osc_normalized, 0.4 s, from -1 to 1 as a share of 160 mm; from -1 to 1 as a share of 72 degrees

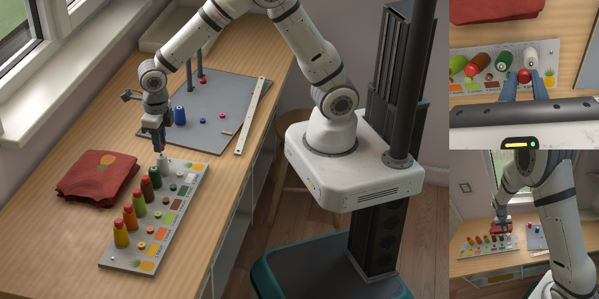R 558 -69 132, 0 -1 -100, -57 -82 1, 23. Base. Camera 820 1350 1176, -24 -76 -60, -95 32 -2

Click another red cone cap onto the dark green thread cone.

[0.149, 0.177, -0.090, 0.000, 0.000, 0.000, 0.69, 0.000, 0.000, 0.000]
